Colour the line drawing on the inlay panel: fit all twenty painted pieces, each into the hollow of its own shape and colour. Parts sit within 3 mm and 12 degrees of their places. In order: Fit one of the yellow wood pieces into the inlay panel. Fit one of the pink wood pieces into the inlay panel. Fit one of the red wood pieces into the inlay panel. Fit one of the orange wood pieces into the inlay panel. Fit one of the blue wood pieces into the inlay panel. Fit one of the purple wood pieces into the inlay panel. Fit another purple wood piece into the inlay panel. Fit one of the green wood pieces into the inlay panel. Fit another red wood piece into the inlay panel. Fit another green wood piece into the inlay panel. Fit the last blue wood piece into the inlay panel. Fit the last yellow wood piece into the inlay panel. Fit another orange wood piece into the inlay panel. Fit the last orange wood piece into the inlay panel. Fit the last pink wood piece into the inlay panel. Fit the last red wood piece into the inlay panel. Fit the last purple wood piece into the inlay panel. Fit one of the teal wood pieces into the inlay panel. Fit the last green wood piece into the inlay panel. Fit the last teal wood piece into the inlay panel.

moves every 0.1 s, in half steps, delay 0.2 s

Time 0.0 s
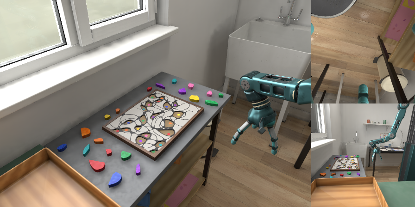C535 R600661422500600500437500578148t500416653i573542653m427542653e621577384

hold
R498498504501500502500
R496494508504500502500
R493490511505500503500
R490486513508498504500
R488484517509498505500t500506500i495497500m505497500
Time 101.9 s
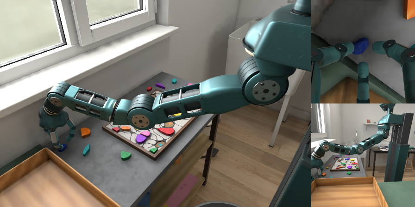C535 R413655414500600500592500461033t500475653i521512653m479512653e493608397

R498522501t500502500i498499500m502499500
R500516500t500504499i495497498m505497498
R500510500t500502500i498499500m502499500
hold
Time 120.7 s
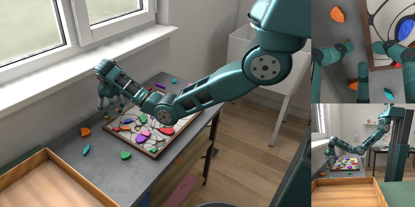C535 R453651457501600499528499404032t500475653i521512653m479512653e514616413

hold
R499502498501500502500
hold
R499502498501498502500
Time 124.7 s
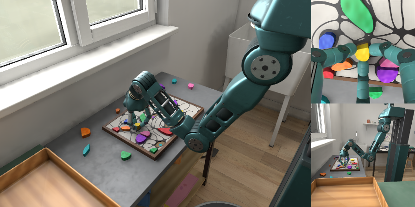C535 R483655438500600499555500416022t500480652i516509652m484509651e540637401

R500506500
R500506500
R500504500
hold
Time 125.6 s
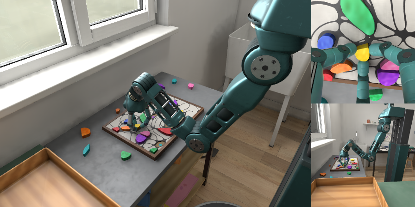C535 R483657439500600499555500417022t500480652i516509652m484509651e541637400

Rt500498500i502501500m498501500
Rt500497500i502501500m498501500
Ri503502500m498501500
Rm498501500
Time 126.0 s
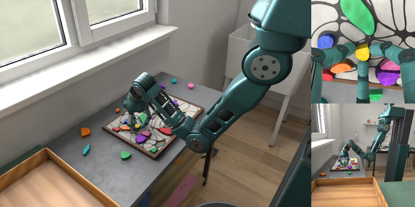C535 R483657439500600499555500417025t500478652i517510652m483510652e541637400

Rm498501500
hold
Ri501500501m499501501
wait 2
R497478500
R487456500
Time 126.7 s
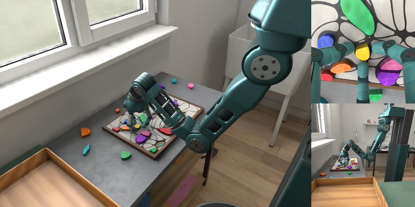C535 R483657439500600499555500417032t500476652i521512653m479512653e541637400

R450460498
R415480496500502500500t500497500i502501500m498501500
R397492495500504500500t500492500i507504500m493504500
R392496496500506500500t500491500i508504500m492505500
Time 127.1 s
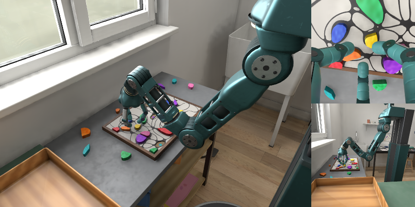C535 R476650438499600500555500417032t500476652i521512653m479512653e535634402

R391498494500506500500
R393500493501506502500
R395502486501508502500
R401506484501508502500
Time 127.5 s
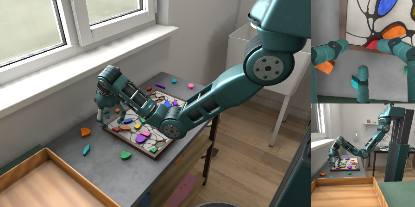C535 R454649437501600499552499415050t500467652i528516653m472516653e519624404

R414514491501506502500
R430518502500506503500
R451520506
R469520506500504503500
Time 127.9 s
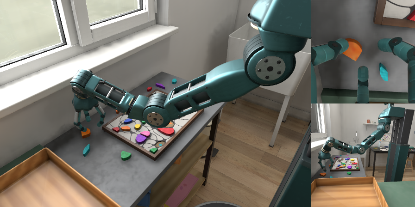C535 R434651435501600500548499412051t500466652i529517653m471517653e505611403

R485514504501502502500
hold
hold
hold
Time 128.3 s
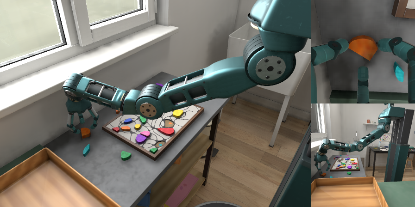C535 R428654436501600499546499411051t500466652i529517653m471517653e500603404

R500512503
R500524503500502500500
R498528501
R500522500t500502500i498499500m502499500
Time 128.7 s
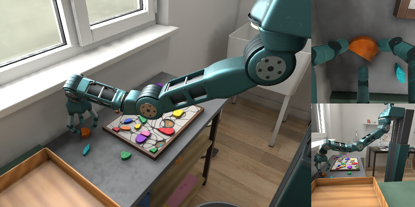C535 R428656436500600500546500411051t500466652i529517653m471517653e500603404

R500514500i495497499m505497499
R500510500i498499500m502499500
Rt500502500i496498499m504498499
Rt500501500i501501500m499500500
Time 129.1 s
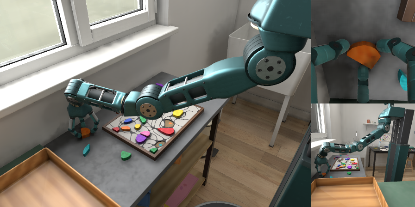C535 R428660436500600500545499411046t500468652i526515652m473515652e500603404

hold
Rt500504500i496498500m504498500
Ri496498500
Rt500504500i496498500
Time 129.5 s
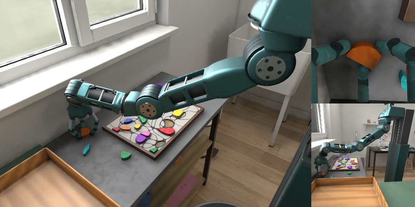C535 R428661436500600500545500411045t500469652i527515652m474515652e500603404

Rt500501500i498499499m502499499
Rt500503499i495497498m505497498
hold
hold
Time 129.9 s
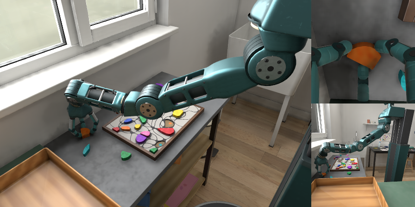C535 R428661436500600500545500411040t500472653i525514653m475514653e500603404

Rt500502499
hold
hold
R502476499
R506452498
